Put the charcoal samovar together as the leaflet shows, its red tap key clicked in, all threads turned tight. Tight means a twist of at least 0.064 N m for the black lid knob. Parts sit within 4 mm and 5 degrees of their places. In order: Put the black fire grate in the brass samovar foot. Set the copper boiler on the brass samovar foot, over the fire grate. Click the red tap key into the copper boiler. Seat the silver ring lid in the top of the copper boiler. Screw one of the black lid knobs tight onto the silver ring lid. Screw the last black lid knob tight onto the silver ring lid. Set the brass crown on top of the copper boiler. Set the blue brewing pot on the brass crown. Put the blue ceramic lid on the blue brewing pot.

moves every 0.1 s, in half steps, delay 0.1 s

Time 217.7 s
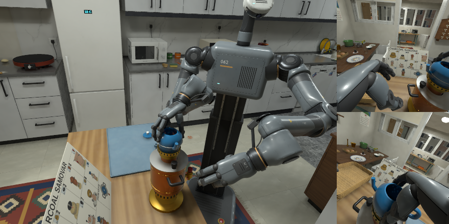C528 R504612413500595469411486457089t517494624i528599625m506599625r486543556e511628510 L535615370461577551580500560061t516491624i527415625m506414624r487459566e641586421

hold
hold
R497506503t503529502
R497510503t502522503i499489502m499490501
Rt501507502i500496501m500497501
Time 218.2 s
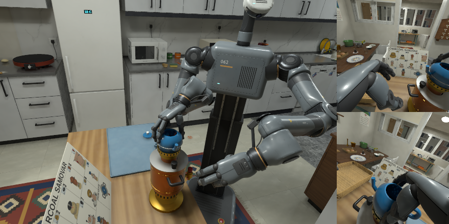C528 R504613413500595469411486457089t517494624i528599625m506599625r486543556e511629511 L535615370461577551580500560061t516491624i527414625m506414624r487459566e641586421

Rt499500500i500501500m500501500
R497508503t499499500i500501500m500501500
Rt499499500i500501501m500502500
Rt499498499i500502500m500502500
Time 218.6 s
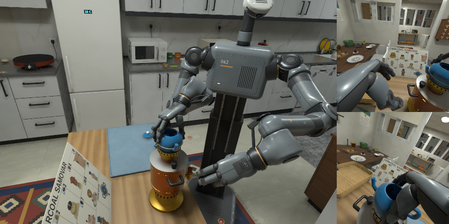C528 R504613413500595469411486457092t517492623i529601624m506601625r486543556e511629511 L535614371461577551580500560061t516491624i527415625m506414624r487459566e641586421

R497506503t500496499i500504499m500506500r500499502
Rt500497499i500504499r500499505
Ri500503499r500499505
Rr500499504
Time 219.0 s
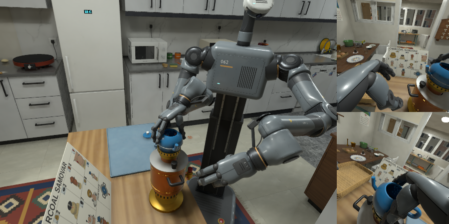C528 R504613413500595469411486457096t517488622i529605624m506605625r486542557e511629512 L535615371461577551580500560061t516491624i527415625m506414624r487459566e641586421

Rt501500500i500499500r500497506
Rt500501500r500498507
Rr500499507
Rr500501506
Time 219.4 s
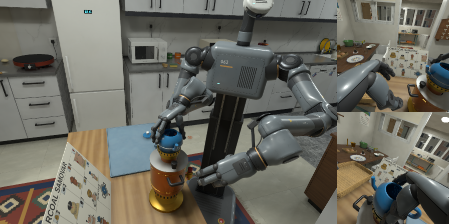C528 R504613413500595469411486457096t517486622i529606623m506607625r487539564e511629512 L535615370461577551580500560061t516491624i527415625m506414624r487459566e641586421

Rr500501505
hold
Rr500501503
hold
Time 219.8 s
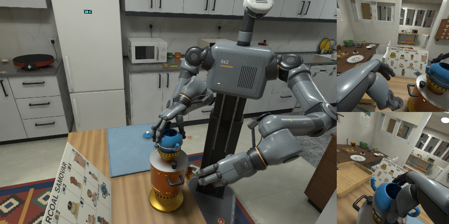C528 R504613413500595469411486457096t517487622i529606623m506607625r487540568e511628511 L535614371461577551580500560061t516491624i527415625m506414624r487459566e641586421

Rr500501502
hold
Rr500501501
hold
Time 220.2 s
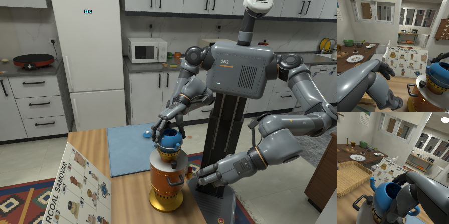C528 R504613413500595470411486457096t517487622i529606623m506607625r487540568e511628511 L535615371461577551580500560061t516491624i527415625m506414624r487459566e641586421

Rr500500501
Rr500500501
Rr500500501
Rr500499500
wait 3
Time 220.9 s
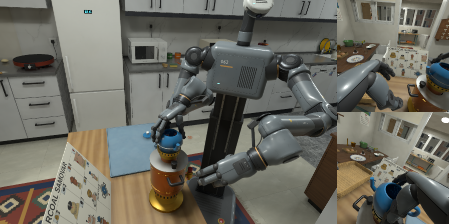C528 R504613413500595470411486457096t517487621i529606623m506607625r487540567e511628511 L535615371461577551580500560061t516491624i527415625m506414624r487459566e641586421

hold
Rt501500500r500500501
Rr500501500
hold
hold
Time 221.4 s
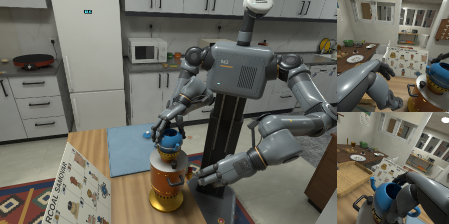C528 R504613413500595470411486457096t517487621i529606623m506607625r487540566e511629511 L535615371461577551580500560061t516491624i527415625m506414624r487459566e641586421

Rt500501500r500499501
hold
Rt500501499
Rt499499499
Rt499498499r500500501
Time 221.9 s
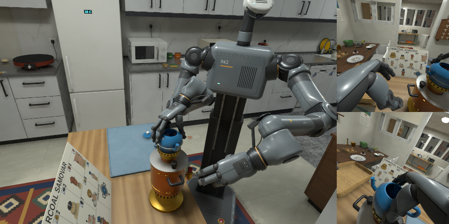C528 R504613413500595470411486457096t517486621i529606623m506607625r487540566e511629511 L535615371461577551580500560061t516491624i527415625m506414624r487459566e641586421

Rt499498499
Rt499498499
Rt500501502
Rt500503503
hold
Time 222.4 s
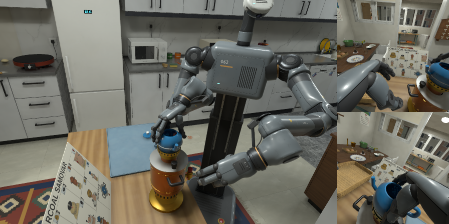C528 R504613413500595470411486457096t516484620i529606623m506607625r487540566e511629511 L535615371461577551580500560061t516491624i527415625m506414624r487459566e641586421

Rr500500502
R497502503
R497476503
R495442502t500509502i499494502m500498500
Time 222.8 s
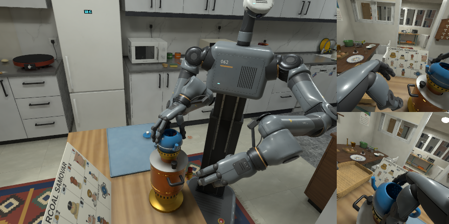C528 R504613413500595470411486457096t517487622i529606623m506607625r487540567e511628511 L535615370461577551580500560061t516491624i527414625m506414624r487459566e641586421

R478422501t500514502i499487502m500492500r500500499e490466408
R461420502501502497500t500517501i498484501m500488500e482458408
R429450513504506498500t500513500m500489500
R404488529508510499500t500511500i499490500m500488500
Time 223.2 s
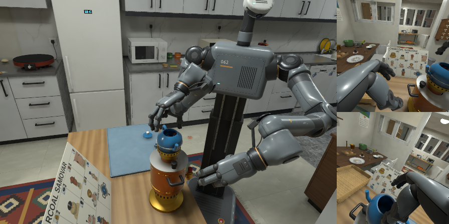C528 R500598413500595470410487458080t517500624i528593625m506600625r487540567e508624500 L535615370461577551580500560061t516491624i527415625m506414624r487459566e641586421

R398522551510514498500t500512500i499489500m500488500
R410540570510516498500t500511500i499488500m500488500
R426552580511516500500t500507500i499489500m500488500
R436558584513516501500i500495500m500488500
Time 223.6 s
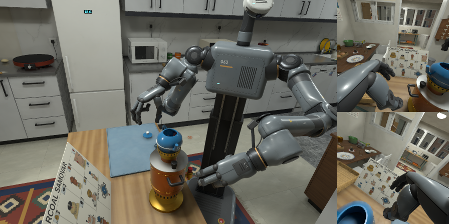C528 R481599422499597476407490466052t517514624i527580625m506585625r487540567e504624505 L535615370461577551580500560061t516491624i527415625m506414624r487459566e641586421

R446564587513518501500t500502500i500495500m500495500e497510549
R451568589513520499500t500502500m500495500
R456570589514520498500t500503500m500497500
R460570589514518498500t500499500m500499500
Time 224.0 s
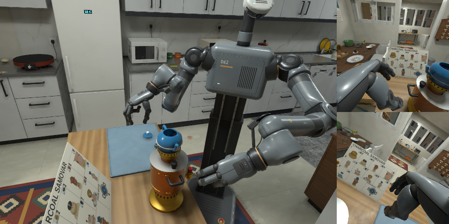C528 R469612441496599486403493478040t517518624i526573625m506575625r487540567e505628523 L535615370461577551580500560061t516491624i527415625m506414624r487459566e641586421

R466572591514520498500t500506499i500497499m500497499r500500499
R470572592514520498500t500501500i500500499m500499500
R475572592515520500500t500505499i500498499m500497499
R475574594515520500500t500500501i500502500m500500501e518496547
